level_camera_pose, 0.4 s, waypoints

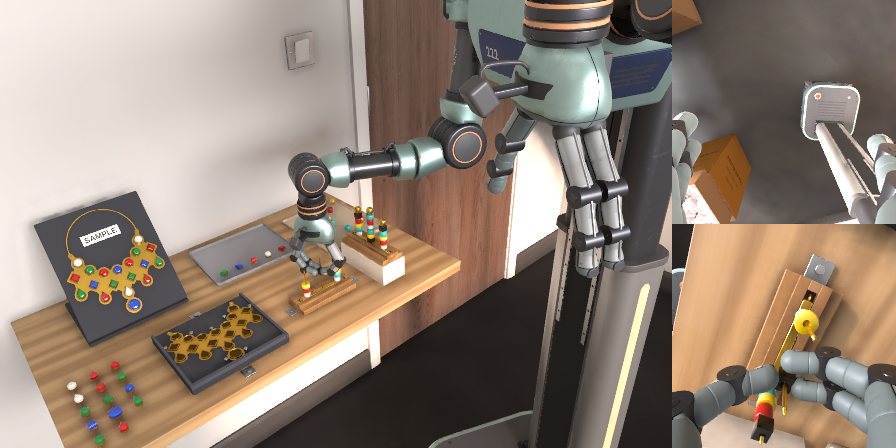R -87 676 981, 0 100 0, -90 0 43, 5, tips 0 -12 129, 12 6 130, -12 12 131. L 163 244 427, 0 100 0, -29 0 96, 126, tips 0 75 145, 12 -74 147, -12 -74 147. Base. Camera 739, -4 49 87, 100 8 0
R478669495500600500410500543005t500500500i500500500m500500500 L541561357500600500471500596126t500500500i500500500m500500500 B500500500

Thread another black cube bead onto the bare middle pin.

R478678495500600500410500543000t500502499m500496499
